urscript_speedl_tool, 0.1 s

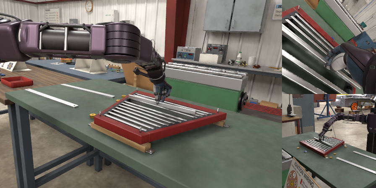R 95 254 813, 0 100 0, 60 0 80, 7, tips 12 31 104, 20 50 105, 5 50 105, -8 36 47, -19 35 43. Base. Camera 335, 2 27 96, 100 -7 0

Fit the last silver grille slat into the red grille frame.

speedl(in_tool([-0.002, -0.005, 0.017, 0.00, 0.00, 0.00]), a=5)
rq_move(255)
set_thumb([0.000, 0.000, 0.000])
set_index([0.000, 0.000, 0.000])
set_middle([0.000, 0.000, 0.000])
set_ring([0.000, 0.000, 0.000])
set_little([0.000, 0.000, 0.000])
set_base([0.000, 0.000, 0.00])
